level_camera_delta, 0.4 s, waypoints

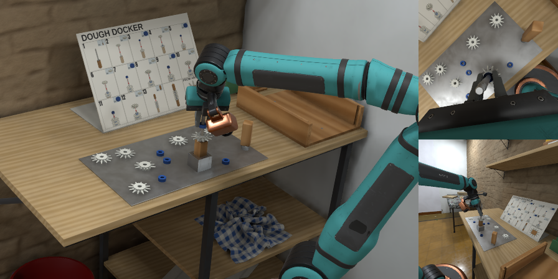R 54 855 1675, -5 91 40, 99 0 14, 20. Camera 1820, 4 48 88, 100 -8 0

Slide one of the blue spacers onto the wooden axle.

R500524500500500500514
